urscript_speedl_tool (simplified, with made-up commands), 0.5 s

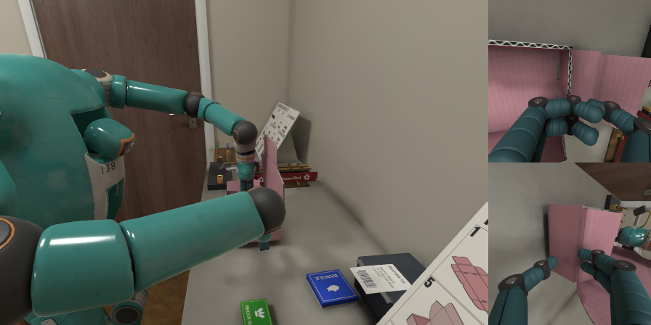R 28 341 525, 2 61 79, -17 -78 61, 32, tips 0 -27 145, 12 20 144, -12 25 146. L -1 395 765, 0 99 17, -8 -17 98, 0, tips 0 31 129, 12 21 99, -12 20 96. Base. Camera 425, -1 33 94, 100 2 0

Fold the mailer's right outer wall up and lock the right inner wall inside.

right: speedl(in_tool([-0.002, 0.021, 0.026, 0.54, 0.00, 0.00]), a=5)
right: rq_move(174)
right: set_thumb([0.000, 0.000, 0.000])
right: set_index([0.000, 0.014, 0.003])
right: set_middle([0.000, 0.000, 0.000])
left: speedl(in_tool([0.000, 0.000, 0.000, 0.00, 0.00, 0.00]), a=5)
left: rq_move(255)
left: set_thumb([0.000, 0.000, 0.000])
left: set_index([0.000, 0.000, 0.000])
left: set_middle([0.000, 0.000, 0.000])
set_base([0.000, 0.000, 0.000])
